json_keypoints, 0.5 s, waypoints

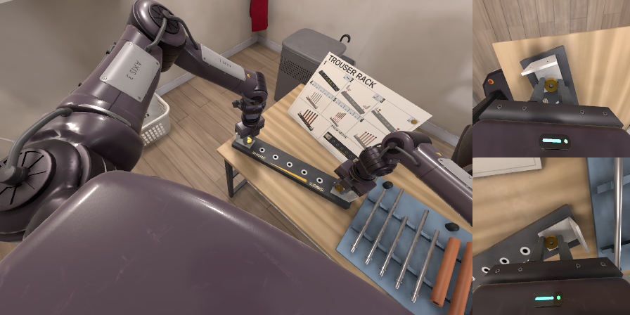R 517 -175 46, 0 0 -100, -44 -90 0, 25. L 532 226 47, 0 0 -100, 90 -44 0, 25. Base. Head 31 60. Camera 113 35 693, 42 26 -87, 51 -86 0
{"right": {"points": [516.3, -175.3, 166.3, 526.4, -155.2, 46.3, 506.6, -195.6, 46.3]}, "left": {"points": [532.6, 225.5, 166.5, 552.5, 215.8, 46.5, 512.1, 235.6, 46.6]}, "base": [0.0, 0.0, 0.000], "head": [0.540, 1.048]}

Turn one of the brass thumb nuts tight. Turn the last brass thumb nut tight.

{"right": {"points": [516.6, -175.7, 165.4, 529.1, -150.6, 45.4, 504.6, -200.9, 45.4]}, "left": {"points": [532.7, 224.1, 166.1, 557.9, 211.0, 46.2, 507.6, 235.6, 46.0]}, "base": [-0.1, 0.0, 0.000], "head": [0.539, 1.048]}
